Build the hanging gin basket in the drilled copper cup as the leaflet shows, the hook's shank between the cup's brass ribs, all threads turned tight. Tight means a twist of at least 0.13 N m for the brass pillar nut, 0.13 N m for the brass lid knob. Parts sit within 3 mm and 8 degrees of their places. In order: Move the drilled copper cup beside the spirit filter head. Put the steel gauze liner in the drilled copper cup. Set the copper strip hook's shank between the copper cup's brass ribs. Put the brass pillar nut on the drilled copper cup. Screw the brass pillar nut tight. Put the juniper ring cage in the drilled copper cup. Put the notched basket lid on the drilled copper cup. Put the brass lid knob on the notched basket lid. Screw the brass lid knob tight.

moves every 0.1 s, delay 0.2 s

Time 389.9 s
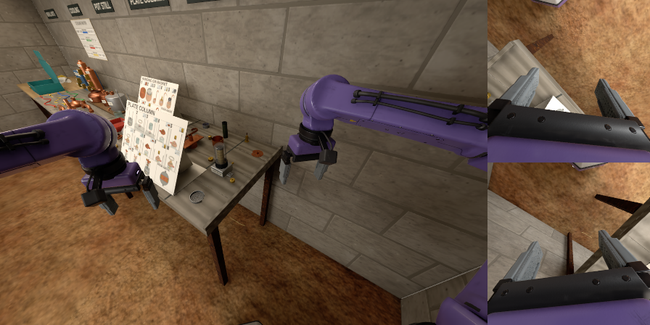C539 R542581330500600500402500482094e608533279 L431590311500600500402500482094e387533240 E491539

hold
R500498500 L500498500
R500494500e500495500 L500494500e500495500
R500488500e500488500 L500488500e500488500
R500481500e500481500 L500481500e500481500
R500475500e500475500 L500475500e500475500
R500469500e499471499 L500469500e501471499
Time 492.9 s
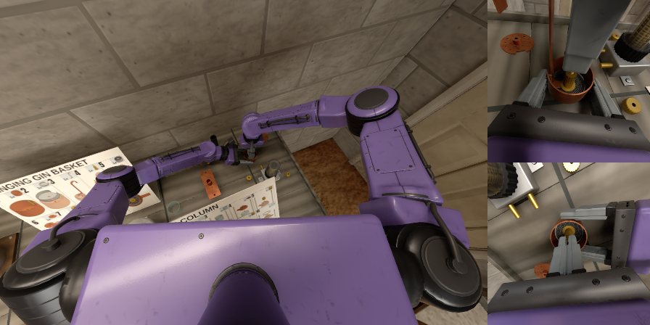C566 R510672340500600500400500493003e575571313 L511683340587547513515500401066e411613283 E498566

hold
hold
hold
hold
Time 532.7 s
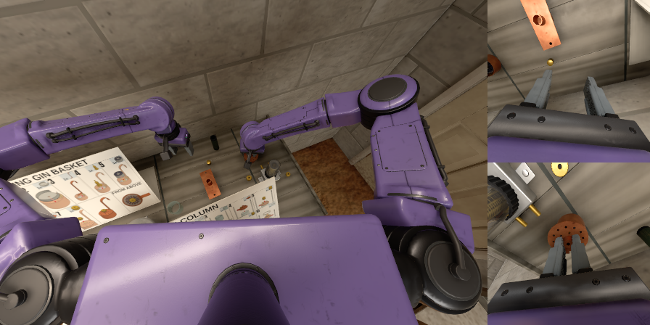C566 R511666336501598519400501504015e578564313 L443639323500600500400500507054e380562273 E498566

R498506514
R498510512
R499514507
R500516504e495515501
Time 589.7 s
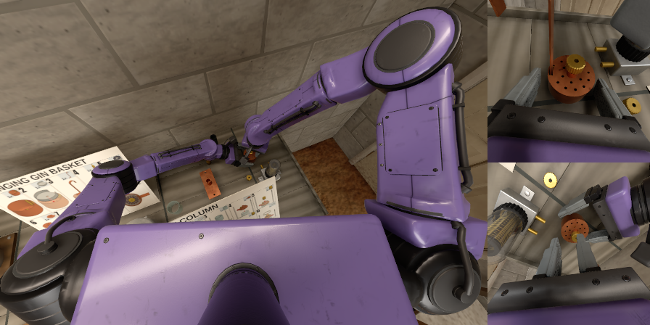C566 R513655332498599516405493530028e563534306 L511682340585552513515500401088e411610285 E498566

R515468487 L490493498
R509481492 L479484497
L469475496e467482491
L462464496e460475489
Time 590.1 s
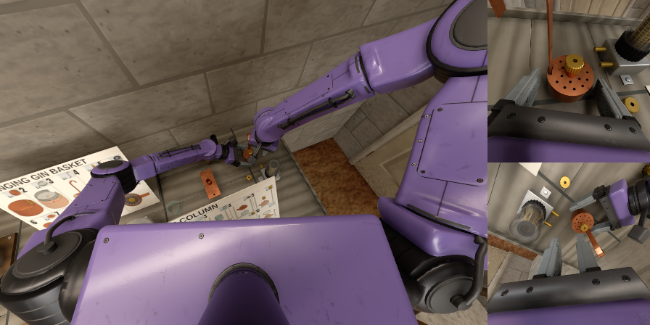C566 R519641326497599517405492530028e572524299 L509681340585552513515500401088e409609285 E498566

L460457494e458470487
L465449495e460464488
L471446495e465463489
L480449496e473466492
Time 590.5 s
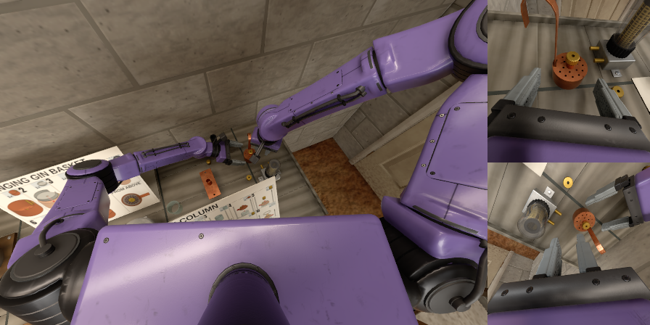C566 R520639325498599516405493530028e574522297 L500672339585552513516500401088e399602282 E498566

L488456498e481473494
L495470499
hold
hold
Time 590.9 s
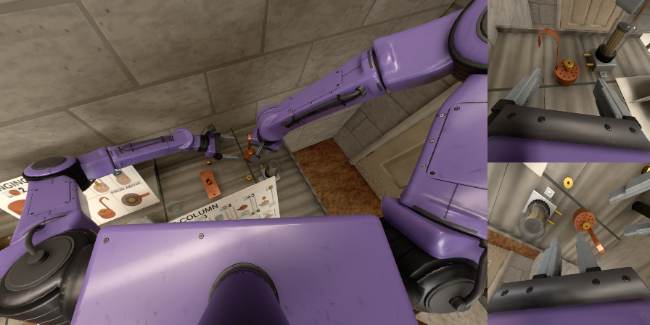C566 R520639325498599516405493530028e574522298 L492657337585552513516500401088e389592280 E498566

hold
L500499500
hold
hold
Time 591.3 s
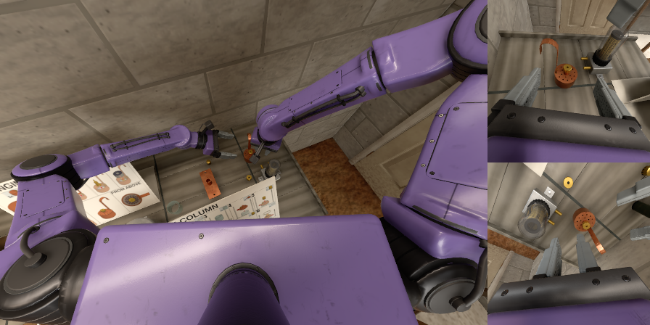C566 R520639325498599516405493530028e574522298 L491653337585552513515500401088e388589279 E498566

hold
hold
hold
hold
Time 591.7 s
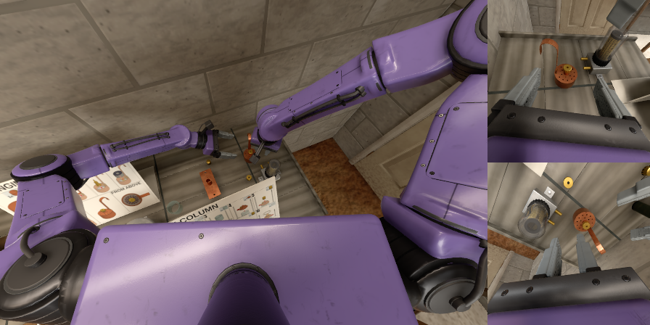C566 R520639325498599516405493530028e574522298 L491653337585552513515500401088e388589279 E498566

hold
hold
hold
hold
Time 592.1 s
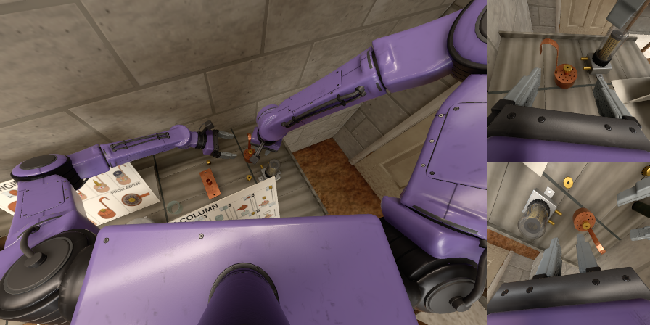C566 R520639325498599516405493530028e574522298 L491653337585552513515500401088e388589279 E498566

done
